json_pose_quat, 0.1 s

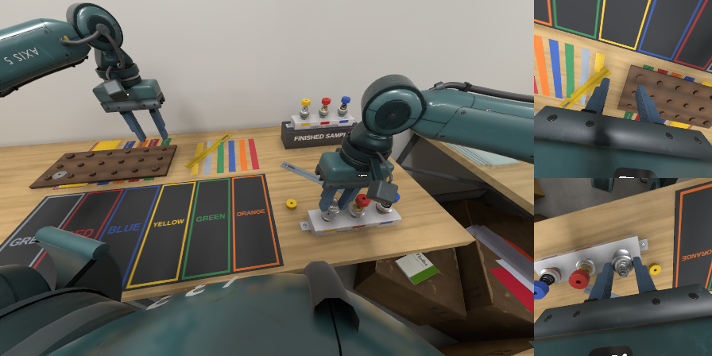R 363 -56 80, -3 8 -100, -40 91 8, 33. L 417 404 142, 1 -1 -100, -42 91 -1, 43. Base. Head 15 45. Camera 108 21 384, 68 18 -71, 26 -97 0
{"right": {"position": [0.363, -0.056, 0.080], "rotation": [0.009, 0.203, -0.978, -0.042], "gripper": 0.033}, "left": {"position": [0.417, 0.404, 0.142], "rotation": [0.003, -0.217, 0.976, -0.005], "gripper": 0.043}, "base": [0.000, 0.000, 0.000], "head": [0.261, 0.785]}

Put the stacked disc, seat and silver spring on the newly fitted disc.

{"right": {"position": [0.363, -0.056, 0.075], "gripper": 0.000}}
